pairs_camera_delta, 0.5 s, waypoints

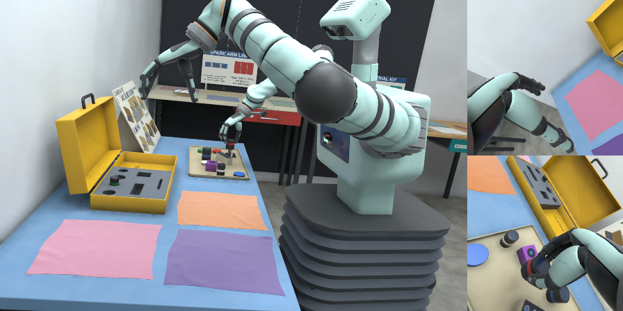R -13 -57 1522, -11 95 28, -89 3 -46, 27, tips 13 17 104, 18 57 105, 4 57 105. L -129 -121 791, -10 96 27, 98 5 19, 81, tips 13 10 103, 18 -89 104, 3 -90 105. Base. Camera 488, 11 -96 -28

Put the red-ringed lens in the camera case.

R: position x=-52 y=-1 z=-72 rotation rx=-0.1 ry=+1.4 rz=+0.2 grip=-15 thumb thumb_x=+2 thumb_y=+21 thumb_z=-6 index index_x=-1 index_y=-13 index_z=-4 middle middle_x=+0 middle_y=-7 middle_z=-2 | L: position x=-1 y=+0 z=+0 rotation rx=+0.0 ry=+0.0 rz=+0.0 | base forward=+0 left=+0 turn_left=+0.0
